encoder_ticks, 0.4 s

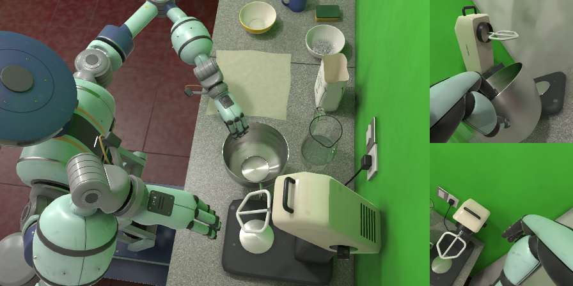R joints 137 39 -70 79 -88 117 -139, 453 -246 636, 0 0 -100, 100 0 0, 96, tips 15 -12 123, 21 106 124, 4 106 125, -13 107 122. L joints 79 72 -87 129 64 -23 20, 488 148 186, 29 -35 -89, -57 68 -45, 0, tips 16 -39 124, 21 -52 124, 4 -50 124, -12 -54 121. Torso joints 446. Camera 593 -426 1360, -13 41 -90, 99 15 -7
3603,2493,1251,2942,1047,3374,469,96,15,-12,123,21,106,124,4,106,125,-13,107,122,2942,2866,1061,3521,2777,1784,2273,0,16,-39,124,21,-52,124,4,-50,124,-12,-54,121,446

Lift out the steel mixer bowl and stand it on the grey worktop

3603,2493,1251,2942,1046,3374,468,96,15,-12,123,21,106,124,4,106,125,-13,107,122,2913,2980,1025,3524,2869,1868,2132,0,21,-80,98,19,-30,112,5,-39,117,-11,-49,119,447
